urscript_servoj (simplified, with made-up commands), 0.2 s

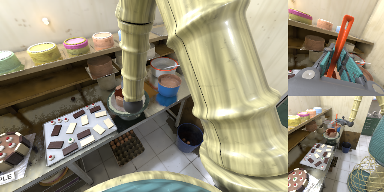R joints 143 -8 13 136 24 83 -4, 719 -131 1242, 99 -13 -4, -13 -99 0, 17. Torso joints 788. Base. Camera 127 -26 1642, 69 -24 -69, -32 -95 0
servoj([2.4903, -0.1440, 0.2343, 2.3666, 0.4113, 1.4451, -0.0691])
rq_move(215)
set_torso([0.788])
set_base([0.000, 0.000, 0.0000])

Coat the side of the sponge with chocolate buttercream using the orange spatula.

servoj([2.5154, -0.0792, 0.1639, 2.3705, 0.2825, 1.4051, -0.0402])
rq_move(254)
set_base([0.000, 0.000, 0.0002])
